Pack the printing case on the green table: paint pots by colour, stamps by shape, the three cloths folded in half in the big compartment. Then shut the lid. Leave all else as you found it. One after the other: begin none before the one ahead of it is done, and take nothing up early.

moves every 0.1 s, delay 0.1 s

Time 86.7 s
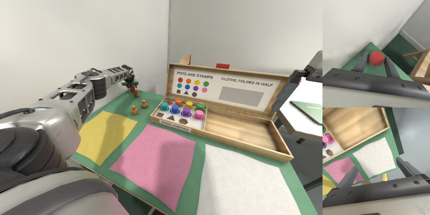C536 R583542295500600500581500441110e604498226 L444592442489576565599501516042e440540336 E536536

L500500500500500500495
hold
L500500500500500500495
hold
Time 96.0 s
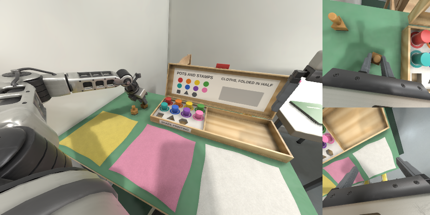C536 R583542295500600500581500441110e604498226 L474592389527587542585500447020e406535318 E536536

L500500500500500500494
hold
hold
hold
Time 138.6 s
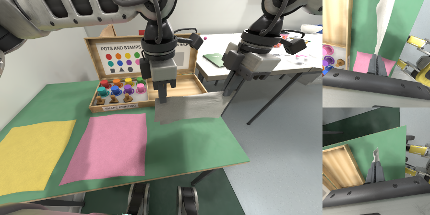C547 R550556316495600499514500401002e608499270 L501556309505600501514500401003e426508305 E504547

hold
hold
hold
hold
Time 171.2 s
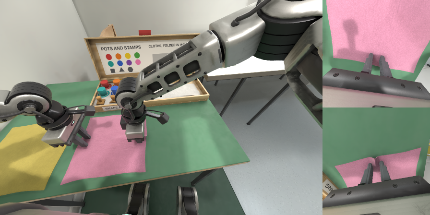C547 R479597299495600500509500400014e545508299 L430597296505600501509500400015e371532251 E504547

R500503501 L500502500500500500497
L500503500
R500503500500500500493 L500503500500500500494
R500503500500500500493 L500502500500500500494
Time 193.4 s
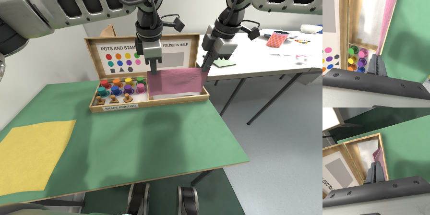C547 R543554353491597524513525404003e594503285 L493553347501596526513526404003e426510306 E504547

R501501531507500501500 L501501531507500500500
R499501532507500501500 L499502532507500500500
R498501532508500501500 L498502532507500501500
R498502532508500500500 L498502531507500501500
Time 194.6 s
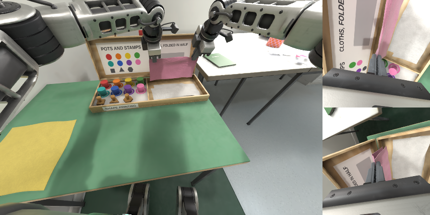C547 R541560391488586550512551415002e577514298 L491559383498586552512552415003e437516309 E504547

R498507509502500500500 L498506509502500500500
R500503505 L500503504
L500501501
L500500500
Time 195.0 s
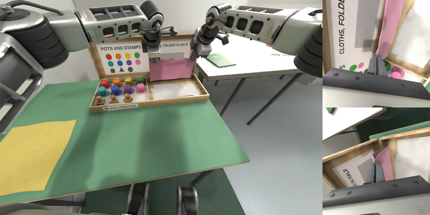C547 R540562393488585551512552416002e575516299 L491561386498585553512553416003e437517309 E504547

hold
hold
hold
R500500500
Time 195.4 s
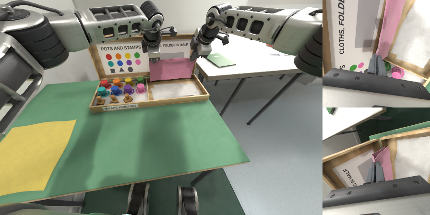C547 R540561393488585551512552416002e575516299 L491561386498585553512553416003e437517310 E504547

hold
hold
hold
hold
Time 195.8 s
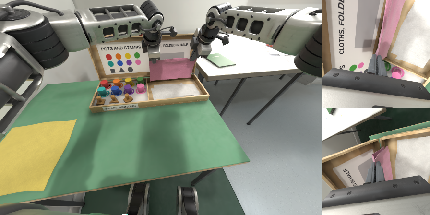C547 R540561393488585551512552416002e575516299 L491561386498585553512553416003e437517310 E504547

hold
hold
hold
hold
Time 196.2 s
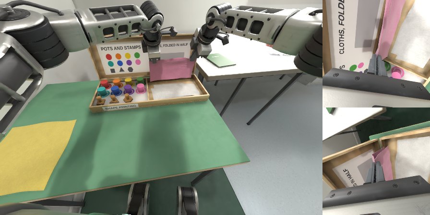C547 R540562393488585551512552416002e575516299 L491561386498585553512553416003e437517309 E504547

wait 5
R500502500 L500502500
R500505500 L500505500
R500509499 L500508500
R500510499 L499510500
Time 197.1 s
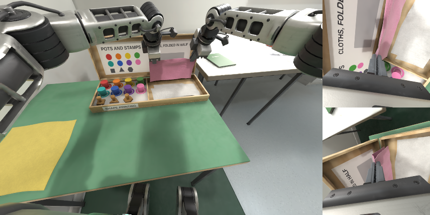C547 R540562393488585551512552416002e575517299 L491562386498585553512553416003e437518310 E504547

R500512497 L499513498499500501500
R500514495499499500500 L500515496
R501515493498499500500e505500498 L501516493498500500500
R502514492498500500500e506500498 L501515492
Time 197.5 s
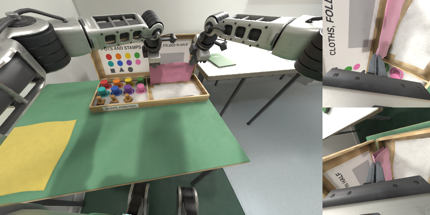C547 R540568391487586550512552415002e578518298 L491568385497585552511552415003e437521310 E504547

R502513490498500500500 L501513490498500499500
R502513488497500500500 L502512488497500500500
R502511487 L502512487497500500500
R502510487498500499500 L502511487497500500500
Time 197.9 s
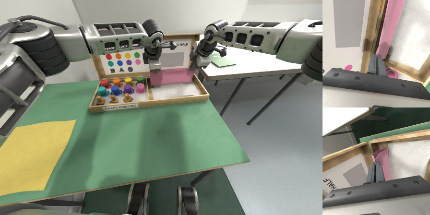C547 R541574387487587547512549414002e582518297 L492573380498587549512549414003e435522310 E504547

R502510487498500499500 L502511487
R502510487497500500500 L502511486498500500500
R502510486497500500500 L502510486498500499500
R502510486 L502510486497500499500
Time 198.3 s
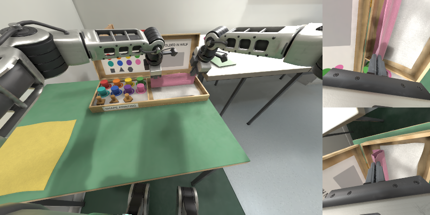C547 R542578381488589544513546412002e585518295 L493578374498589546512546412003e433524310 E504547

R502510486498500500500 L502510486
R502509486498500500500 L502510486497500500500
R502509486498500499500 L501509486
R502509486498500499500 L502509485498500500500
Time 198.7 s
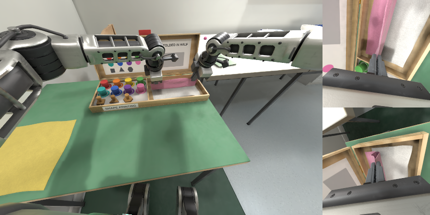C547 R542582376488590542513544411002e588519294 L493582369499590544512543411003e431525310 E504547

R502509486497500500500 L502509485498500500500
R502509486497500500500 L502509485497500500500
R502509485 L502509485e499500500
R502508485498500499500 L502508485498500500500e499500500
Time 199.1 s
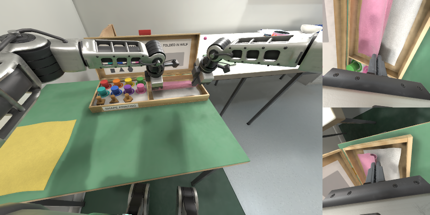C547 R543586369489592539513540409002e593519292 L494586362499592540512540409003e430526309 E504547

R503507487 L502506487498500499500e499499500
R502506490498500500500 L501506490e499500500
R501504492 L501505492499500500500e499502500
R501503494 L501503494
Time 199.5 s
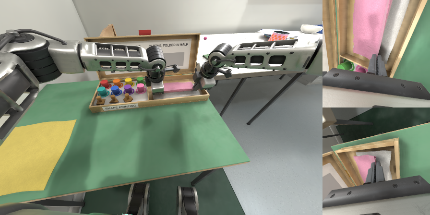C547 R544589364489592537513538409002e594519290 L495589357500592538513538408003e429526309 E504547

hold
R500501499
hold
hold
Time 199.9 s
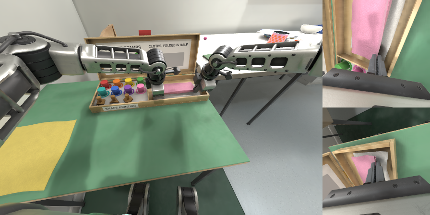C547 R544590363489592536513538408002e595519290 L495590356499593538513538408003e429527309 E504547

R500500500500500500512 L500500500500500500511
hold
hold
hold
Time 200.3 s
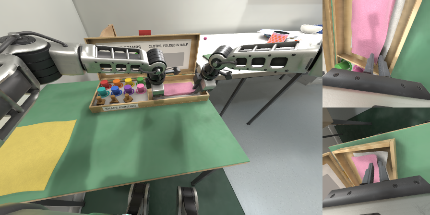C547 R544590363489592536513538408014e595519290 L495590356499593538513538408014e429527309 E504547

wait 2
R500497499 L500497499
R500493498 L500493498
R500488498 L501488498
R500485497499500499506 L501485497499499499507
R501481497498500499500 L500482497498500499500
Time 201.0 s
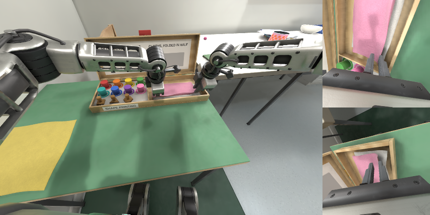C547 R544587362489592536513538408014e596518289 L495587355500593538513538408014e429525309 E504547

R501478497497500499513 L499479497496500499511
R502478498495500499500 L499477497495500499500
R502477499494500499506 L499477498494500499506
R501480499495500499500 L498480499495500500500
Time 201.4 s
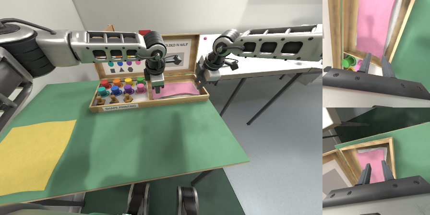C547 R545577361491595531514532406037e595513289 L495577354501595532514532406037e428521309 E504547

R501483499496500499503 L499483499496500500504
R501488499497500500500 L499488499497500500500
R501492499497500500500 L500492499498500500500
R501496500e497495500 L500495500
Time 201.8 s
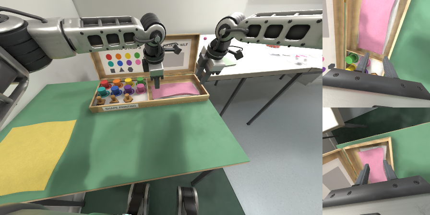C547 R545571360491596526514527405040e594511289 L494571353501596527514526405040e428518308 E504547

hold
hold
hold
L495501496499500500500
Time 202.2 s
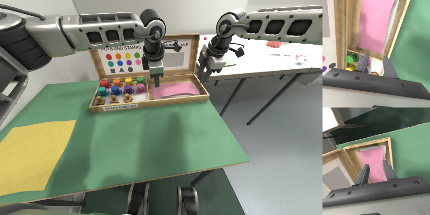C547 R546570360491597525514526404040e593510289 L494570353501596526514526404040e428518308 E504547

L489501492499500500505
L483501488498500499500
L478501484498500499505
L471501479497500500500
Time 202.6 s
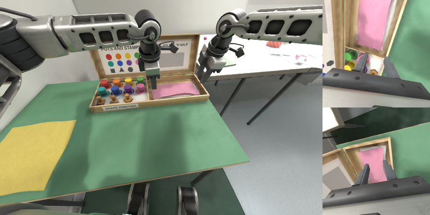C547 R546570360491597525514526404040e593510289 L489570349502597525514524404051e420518306 E504547

L466501476497500500506
L464501475497500500500
L464502474497500500505
L464502474496500500500
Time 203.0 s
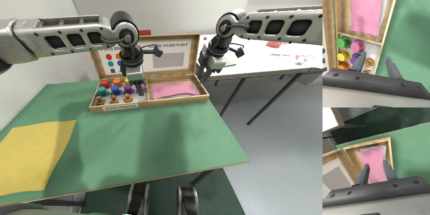C547 R546570360491597525514526404040e593510289 L477571341502598522514521403056e409519301 E504547

L464502474496500500506
L464501474496500500500
L464501474497500500505e470501471
L464501474497500500500
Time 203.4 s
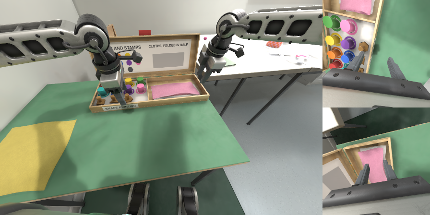C547 R546570360491597525514526404040e593510289 L461571329503599517514516402067e394521291 E504547

L464502474496500500506
L464502474496499500500
L464502475497499500505
L465501475497500500500
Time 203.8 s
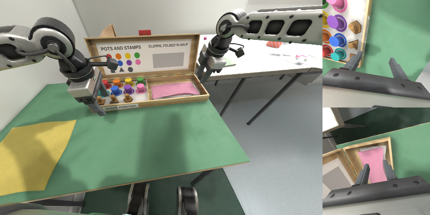C547 R546570360491597525514526404040e593510289 L446572318503599512514512402078e382523276 E504547

L464501474496500501505
L464502474496500500500
L465504474497500500505
L466509475497500500500
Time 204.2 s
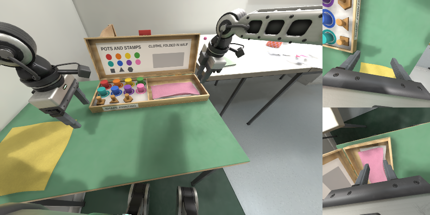C547 R546570361491597525514526404040e593510289 L429573306504600507515507401093e372528253 E504547

L467513476497500500503
L469518478497500500500
L471522478497500500504
L473526480497500500500e502510464
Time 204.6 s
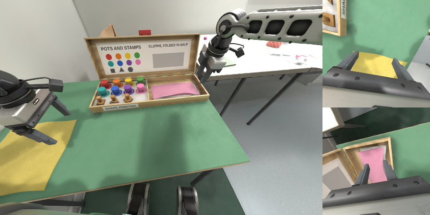C547 R546570361491597525514526404040e593510289 L415579296504600503514503401100e370532235 E504547

L477528483498500500500
L484527489
L491525494499500501500
L497521498
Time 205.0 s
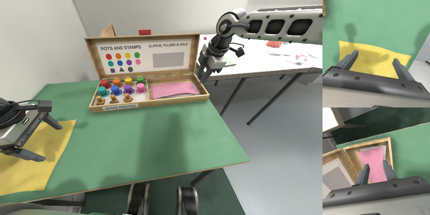C547 R546570361491597525514526404040e593510289 L406590290504600501514500401100e371534226 E504547

L499516499
L500508500
hold
hold
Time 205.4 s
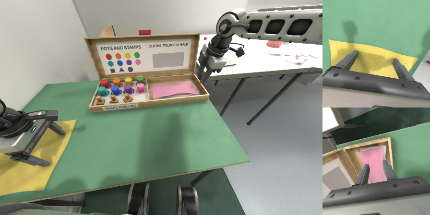C547 R546570361491597525514526404040e593510289 L406596289503600500514500401100e371533226 E504547

hold
L500500500
L500501500
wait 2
L502501500
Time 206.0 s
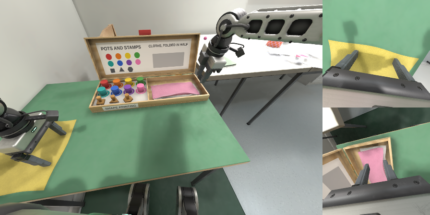C547 R546570360491597525514526404040e593510289 L406596289503600500514500401100e370533226 E504547

L504501501
L507501501
L511500502
L514501502
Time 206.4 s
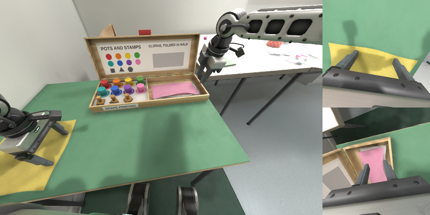C547 R546570360491597525514526404040e593510289 L408596290503600500514500401100e370533227 E504547

L517501503
L520502503
L524502504
L526502504
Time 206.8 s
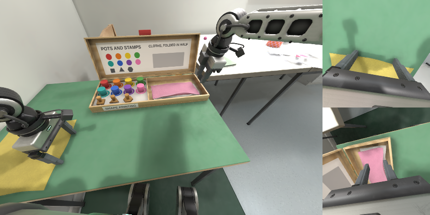C547 R546570361491597525514526404040e593510289 L417597291503600500515500401100e370532236 E504547

L528502504
L528501504
L527501504
L527501504
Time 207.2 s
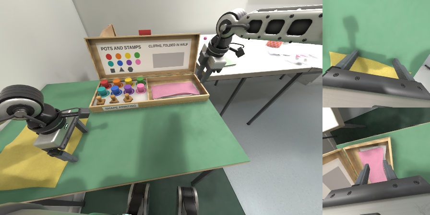C547 R546570361491597525514526404040e593510289 L427597293503600501515500401100e370532245 E504547

L527501504
L527501504
L527501504
L527500504
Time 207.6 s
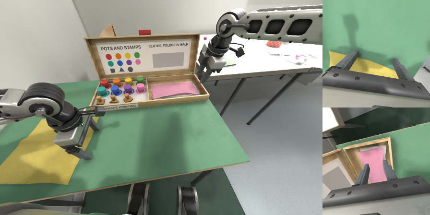C547 R546570360491597525514526404040e593510289 L438597295503600501515500401100e373531259 E504547

L527500504
L526501504
L526501505500500499500
L527501505
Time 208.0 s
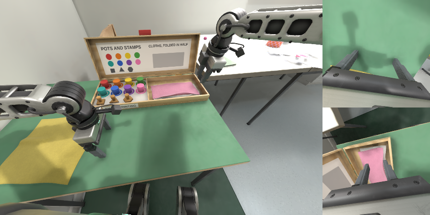C547 R546570361491597525514526404040e593510289 L450597297503600500515500401100e381532275 E504547

L527501504
L527501504
L527501504
L527500505
